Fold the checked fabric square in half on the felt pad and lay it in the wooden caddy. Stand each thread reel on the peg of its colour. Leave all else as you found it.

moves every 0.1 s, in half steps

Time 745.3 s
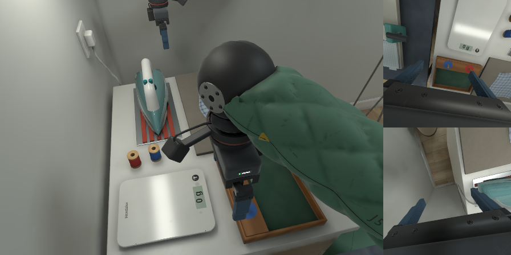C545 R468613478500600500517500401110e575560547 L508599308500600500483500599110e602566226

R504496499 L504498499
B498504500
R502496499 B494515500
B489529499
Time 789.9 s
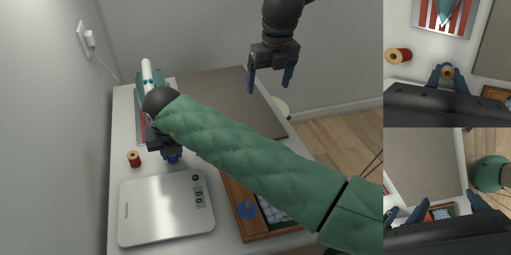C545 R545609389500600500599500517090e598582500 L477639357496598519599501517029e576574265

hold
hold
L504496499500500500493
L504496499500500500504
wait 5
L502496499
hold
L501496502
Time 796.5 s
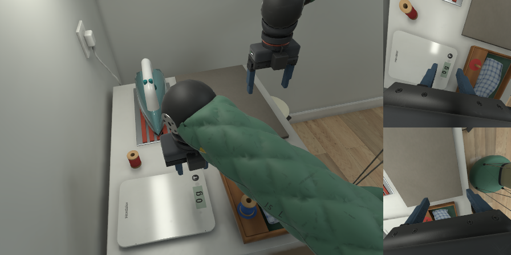C545 R545609389500600500599500517090e598582500 L489619333496598520597499523046e585569236

L408494553501494502500
L410500552499494503500
L408506553499494503500
L411516550501494502500
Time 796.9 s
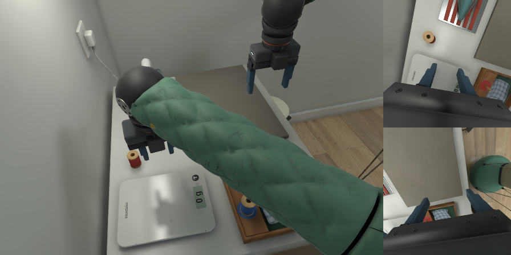C545 R545609389500600500599500517090e598582500 L469619345496598519596499527049e573564258

L417524548501494502500
L429532540
L445530533499496504500
L466520519
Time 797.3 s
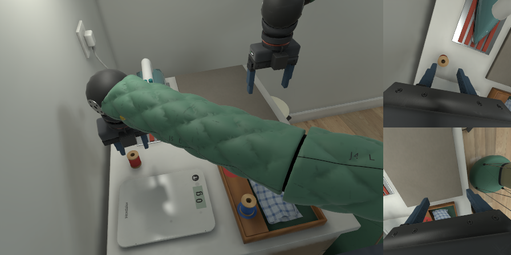C545 R545609389500600500599500517090e598582500 L453626354495598519595499530049e567560282

L484510507
hold
L501498497
L504498499500498500500
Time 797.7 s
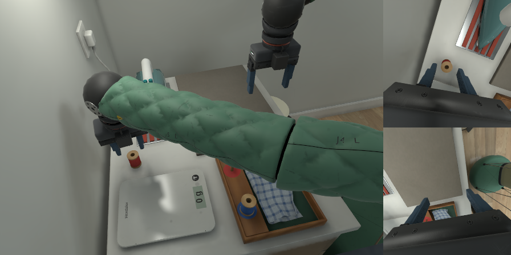C545 R545609389500600500599500517090e598582499 L450628356494598519595500531049e566559286

hold
L504496499
L504500499
L503510497
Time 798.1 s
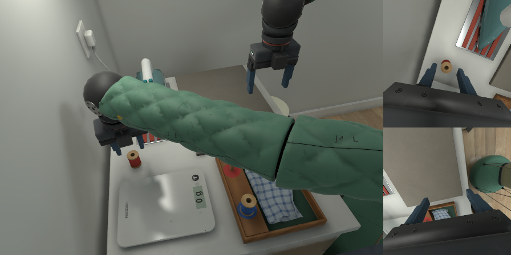C545 R545609389500600500599500517090e598582500 L450628356494598519595500531049e566559287

L504526499500500500497
L504538499
L504540499
L504528499
